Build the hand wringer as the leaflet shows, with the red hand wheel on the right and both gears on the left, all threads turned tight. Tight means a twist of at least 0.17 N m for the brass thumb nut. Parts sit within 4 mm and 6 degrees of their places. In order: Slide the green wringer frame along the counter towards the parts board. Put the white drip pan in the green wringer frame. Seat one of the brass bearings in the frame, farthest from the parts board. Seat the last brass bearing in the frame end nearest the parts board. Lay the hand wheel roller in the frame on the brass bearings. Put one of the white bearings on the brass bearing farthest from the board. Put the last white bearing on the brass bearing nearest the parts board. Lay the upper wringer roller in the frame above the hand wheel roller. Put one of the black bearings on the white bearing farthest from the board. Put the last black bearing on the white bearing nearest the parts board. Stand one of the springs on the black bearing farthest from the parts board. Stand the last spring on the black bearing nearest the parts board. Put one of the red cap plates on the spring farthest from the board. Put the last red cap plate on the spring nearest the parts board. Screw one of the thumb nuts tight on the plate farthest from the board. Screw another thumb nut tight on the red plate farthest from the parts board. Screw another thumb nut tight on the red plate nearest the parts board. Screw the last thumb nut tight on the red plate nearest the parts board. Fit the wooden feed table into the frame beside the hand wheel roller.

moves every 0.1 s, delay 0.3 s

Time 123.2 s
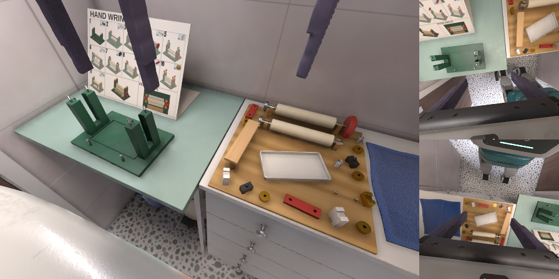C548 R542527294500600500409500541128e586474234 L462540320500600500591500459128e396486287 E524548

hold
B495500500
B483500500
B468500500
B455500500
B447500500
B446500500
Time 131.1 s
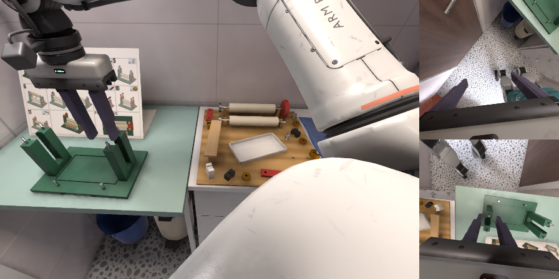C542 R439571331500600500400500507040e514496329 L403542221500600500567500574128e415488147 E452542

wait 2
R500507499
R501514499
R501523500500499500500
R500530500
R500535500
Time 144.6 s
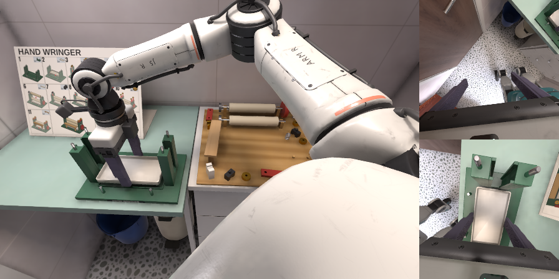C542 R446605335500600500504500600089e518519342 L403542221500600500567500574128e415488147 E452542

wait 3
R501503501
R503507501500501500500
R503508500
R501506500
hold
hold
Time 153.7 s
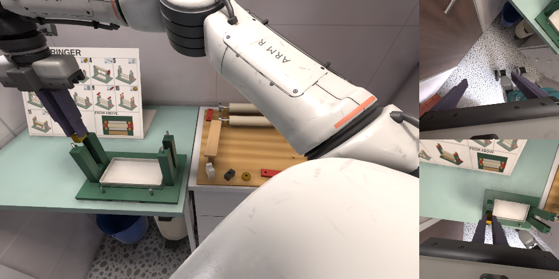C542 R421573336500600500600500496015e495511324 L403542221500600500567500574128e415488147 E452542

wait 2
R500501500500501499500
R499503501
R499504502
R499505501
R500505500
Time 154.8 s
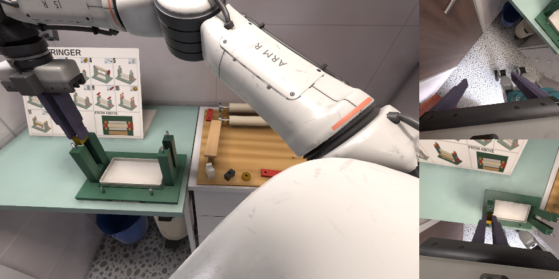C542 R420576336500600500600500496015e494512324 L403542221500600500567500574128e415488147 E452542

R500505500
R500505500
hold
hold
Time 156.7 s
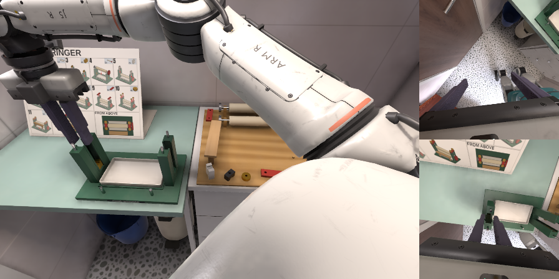C542 R420580336500600500600500496025e494513325 L403542221500600500567500574128e415488147 E452542

R510456501
R521463502501500500506
R534478504500499500500
R545494504500498500500
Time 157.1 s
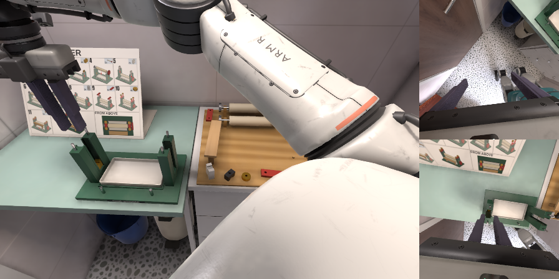C542 R421566336500600500600500496025e494508322 L403542221500600500567500574128e415488147 E452542

R550507505
R552514505499498500500
R552516505499498499500
R552517505499498499500e551504515
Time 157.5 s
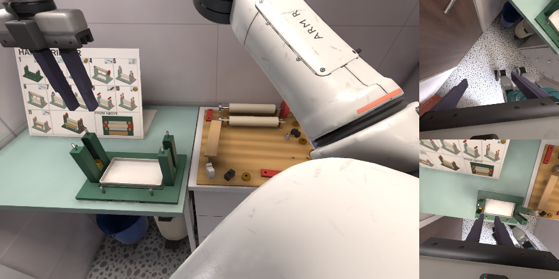C542 R434556338500600501600500497031e508500328 L403542221500600500567500574128e415488147 E452542

R552517505
R552517505499498499500
R552516505500498499500
R552517505
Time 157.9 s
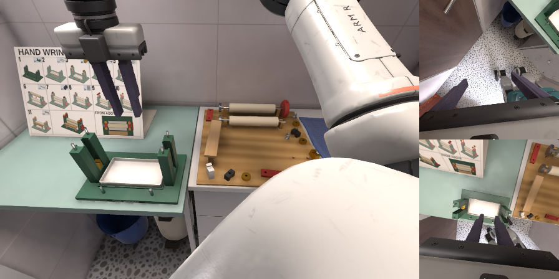C542 R457562340499600501600501500031e532500338 L403542221500600500567500574128e415488147 E452542

R552516505500499499500
R552516505499498499500
R551516505499498499500
R552517505500498499500
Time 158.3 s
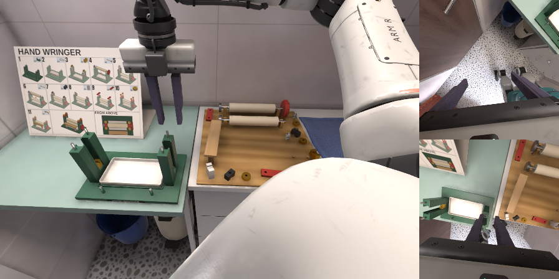C542 R479569342499600501600501502031e555507342 L403542221500600500567500574128e415488147 E452542

R552516505500498499500
R552516505500498499500
R552516506
R552516506500498499500
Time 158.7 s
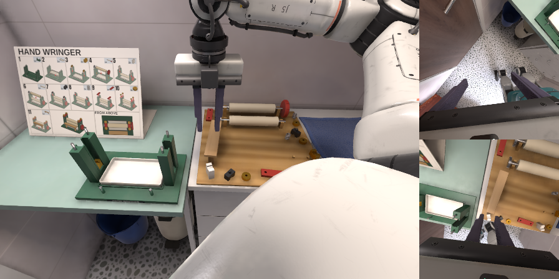C542 R502576345499600500600501505031e576520340 L403542221500600500567500574128e415488147 E452542

R551516505
R551516505500498498500
R552516505500498498500e527528465
R552516506500498499500e527517461
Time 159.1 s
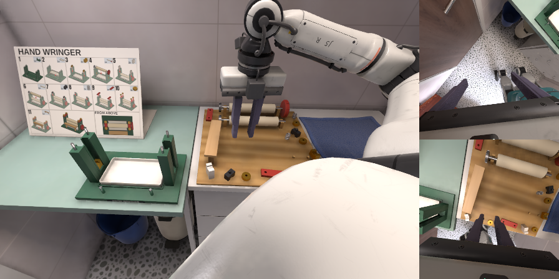C542 R524583347499600500600501508031e595539330 L403542221500600500567500574128e415488147 E452542

R553516506e525508459
R552516506500498499500e524497459
R552516506e523489458
R552515505500498499500e519483461
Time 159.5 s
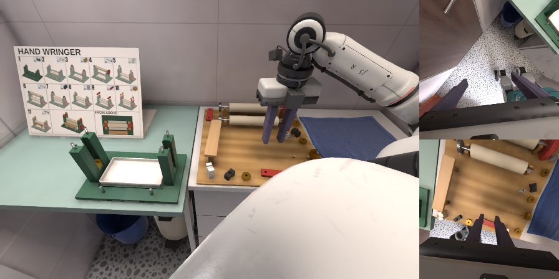C542 R546590349499600500599501511031e607552315 L403542221500600500567500574128e415488147 E452542

R548514505e515478466
R542513505501499499500e510482473
R529511504501499499500e505489484
R516510502e502497492
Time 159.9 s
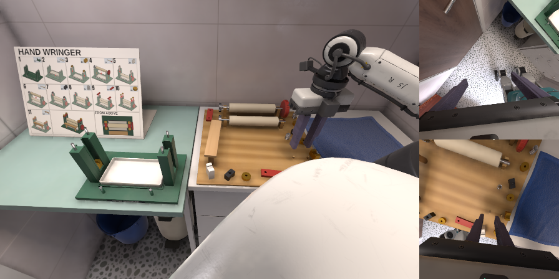C542 R569598351499600499599501513031e617549297 L403542221500600500567500574128e415488147 E452542

R506506500
hold
R500500500
hold
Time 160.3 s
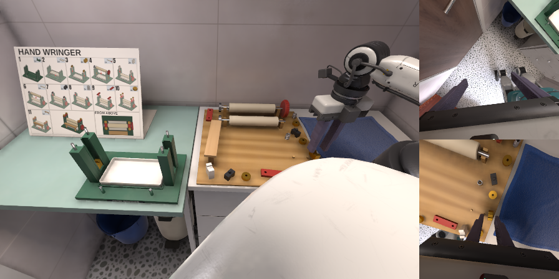C542 R582603353500600500599500515031e620544289 L403542221500600500567500574128e415488147 E452542

hold
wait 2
R500505501500499500500
R500511503
R500511502500499500500
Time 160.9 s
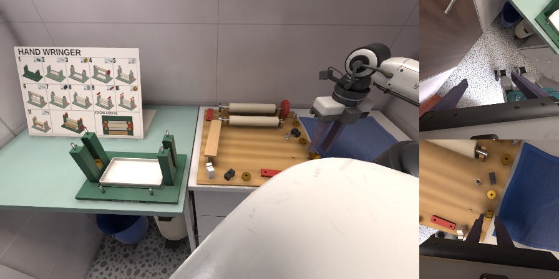C542 R582603353500600500599500515031e620544288 L403542221500600500567500574128e415488147 E452542

R500508501
hold
hold
R500500499500500500475
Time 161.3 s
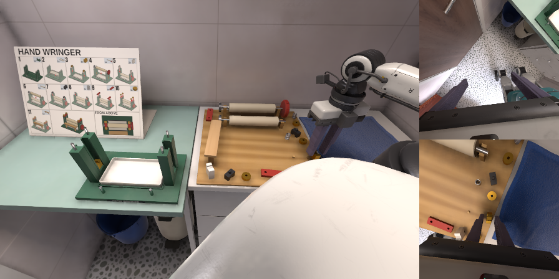C542 R582607354500600500599500516031e620544289 L403542221500600500567500574128e415488147 E452542

hold
R500500500
hold
hold
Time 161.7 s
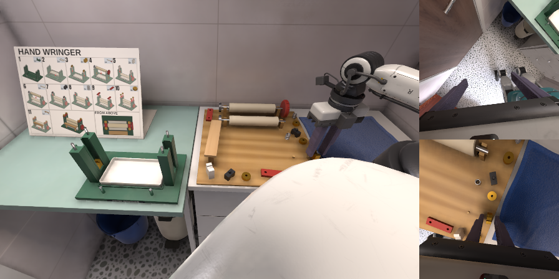C542 R582607354500600500599500516031e620544289 L403542221500600500567500574128e415488147 E452542

hold
hold
hold
hold
hold
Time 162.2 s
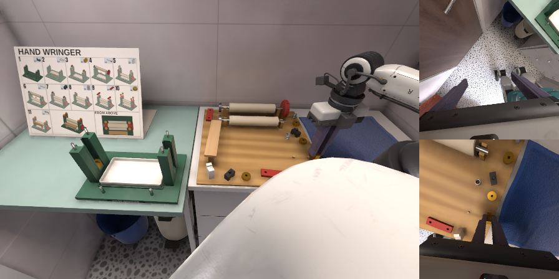C542 R582607354500600500599500516015e620544289 L403542221500600500567500574128e415488147 E452542

R499494500
R495488499
R484486497500501500500
R473487495500502500500e497500512
R461485494500502500500e494500521
R453483493500502500500e491500528
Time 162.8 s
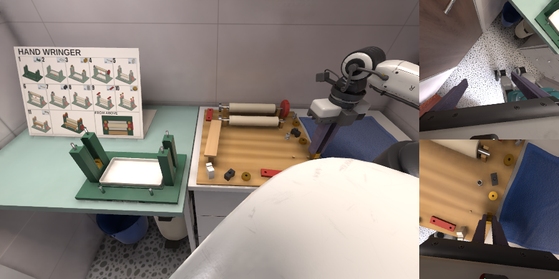C542 R581604353500600500599500516015e620543289 L403542221500600500567500574128e415488147 E452542

R450482492499503500500
R450482491499503501500
R451483491500502501500
R450482492500502500500
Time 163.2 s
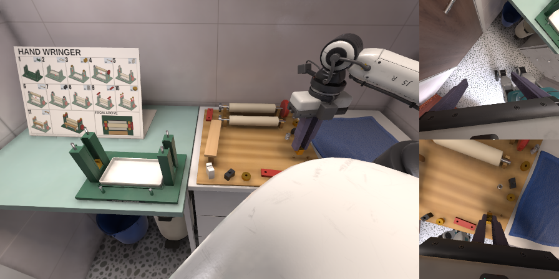C542 R563597350501600501599499513015e617543297 L403542221500600500567500574128e415488147 E452542

R450482492499503500500
R450482491499503501500
R450482491500503501500
R450482491500503501500
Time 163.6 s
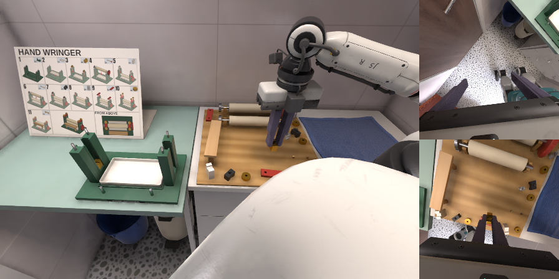C542 R541590347501600500600499509015e609540314 L403542221500600500567500574128e415488147 E452542

R450483492
R451483492500502500500
R451482492500503500500e451487527
R450482491500503501500e450485522
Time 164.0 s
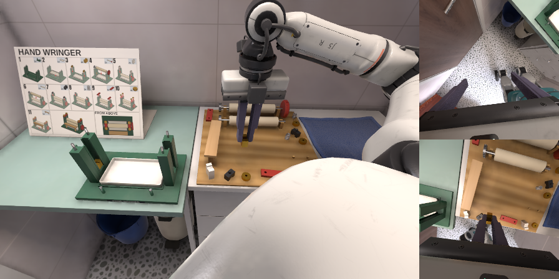C542 R520582343500600500600500505015e593536331 L403542221500600500567500574128e415488147 E452542

R450482492500503501500e450484517
R450482492500502501500e450485513
R452483492500502501500e451484508
R455485492500502501500e457480503
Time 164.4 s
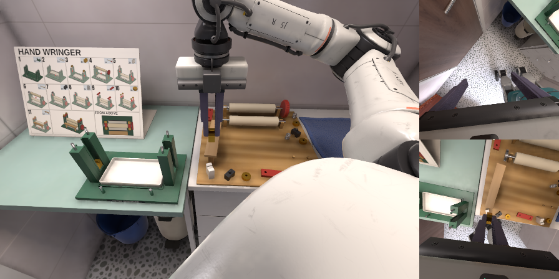C542 R498574339501600500600499500015e572531343 L403542221500600500567500574128e415488147 E452542

R464495494501502501500e468484500
R474505496501502501500e480494500
R487514498
R495516499
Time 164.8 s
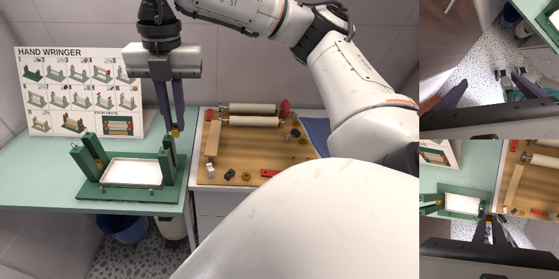C542 R478568335501600500600499497015e550523347 L404542221500600500567500574128e415488147 E452542

R499510500
hold
R501500500
hold
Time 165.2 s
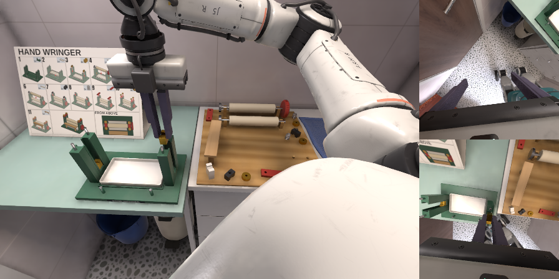C542 R473573334500600500600500496015e544523347 L403542221500600500567500574128e415488147 E452542

R500500500
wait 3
R500501500
R500502500
R500504500
R500505500
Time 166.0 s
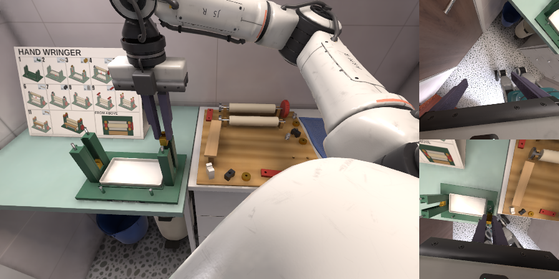C542 R473573334500600500600500496015e545523347 L403542221500600500567500574128e415488147 E452542

R501506500
R501506500
R500506500
R500507500
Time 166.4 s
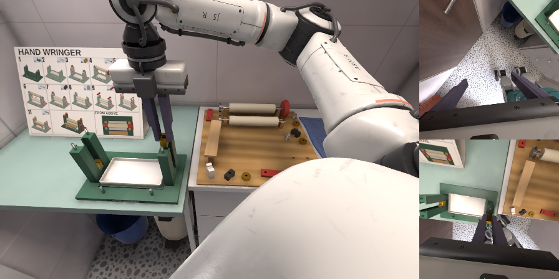C542 R473575334500600500600500496015e545524348 L403542221500600500567500574128e415488147 E452542

R500506500
R500505500
R500504500
hold
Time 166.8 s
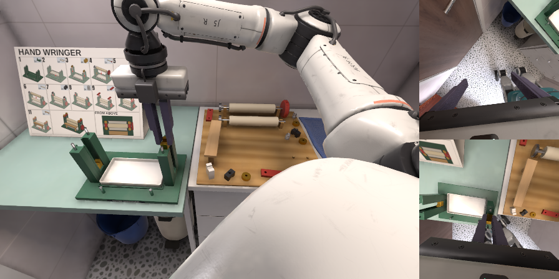C542 R473578334500600500600500496015e545525348 L403542221500600500567500574128e415488147 E452542

hold
hold
R500500500500500500510
hold
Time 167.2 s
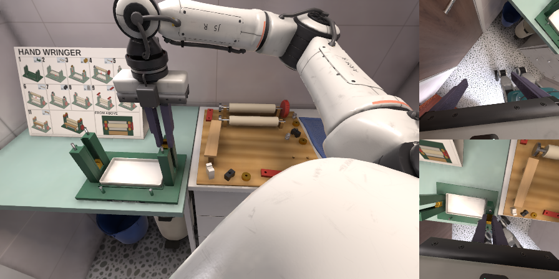C542 R473580334500600500600500496015e545526348 L403542221500600500567500574128e415488147 E452542

hold
hold
hold
hold
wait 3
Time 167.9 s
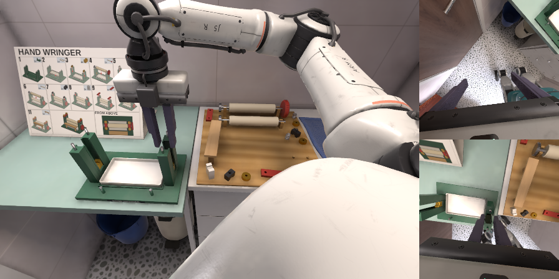C542 R473580334500600500600500496025e545526348 L403542221500600500567500574128e415488147 E452542

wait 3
R500490500
R500481501500500500525
R504479505500498500500
R510482511499494500500
R519489521499489500500
R526496528500484500500
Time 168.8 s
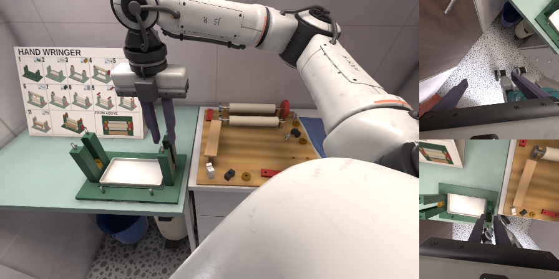C542 R473575334500600500600500496025e545524348 L403542221500600500567500574128e415488147 E452542

R530500533500481500500
R531500535500480499500
R532501535501479499500
R532502535501479500500e527503494
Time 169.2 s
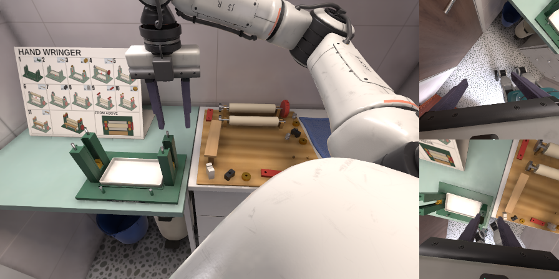C542 R480570342500600499599500512050e552525347 L403542221500600500567500574128e415488147 E452542

R532503535500480500500
R531504535500480500500
R531507535501479500500
R531509535501479500500
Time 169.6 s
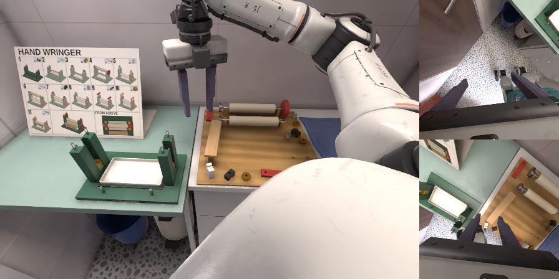C542 R494571358500600499591500541050e564527346 L403542221500600500567500574128e415488147 E452542

R531511534501479500500
R530513533501479500500
R530515533501479499500
R530516533500480499500
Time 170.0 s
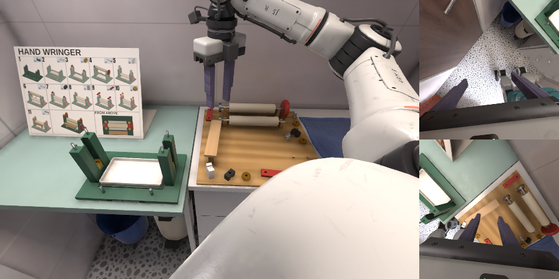C542 R507573373500600499574501567050e572530343 L403542221500600500567500574128e415488147 E452542

R530518533500480500500
R529519533501479500500
R529519533501479500500
R529519532501480500500
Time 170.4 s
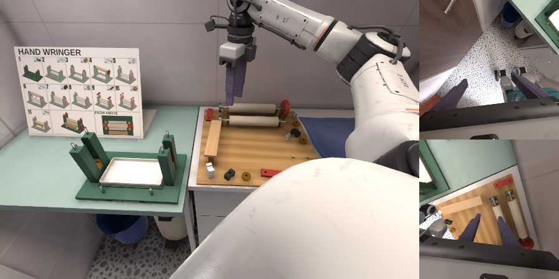C542 R520580388500600499550501586050e576533342 L403542221500600500567500574128e415488147 E452542

R526518529501481500500
R522516525501483500500
R515512518501489500500
R508510510501494500500
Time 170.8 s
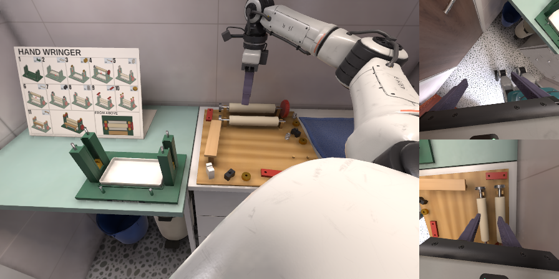C542 R533588402500600499522501598050e575534342 L403542221500600500567500574128e415488147 E452542

R502506504
hold
R500500500
hold
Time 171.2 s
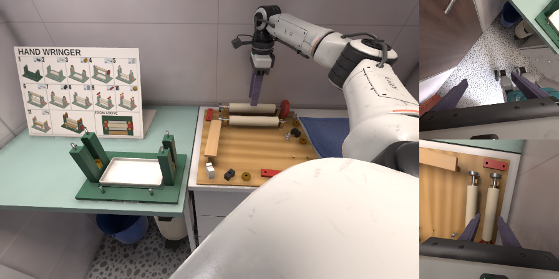C542 R540594410500600499504501600050e573535343 L403542221500600500567500574128e415488147 E452542

hold
hold
hold
R500507500
R500514500
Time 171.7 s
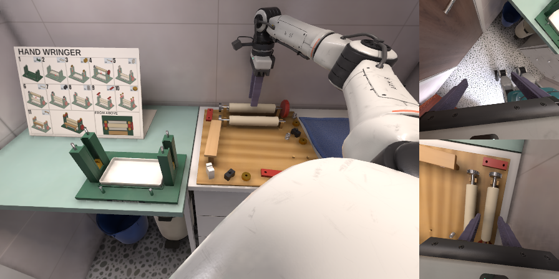C542 R541594410500600500504500600050e573535343 L403542221500600500567500574128e415488147 E452542

R500518500
R500518500
R500515500e501500500 Le500500499
R500510500
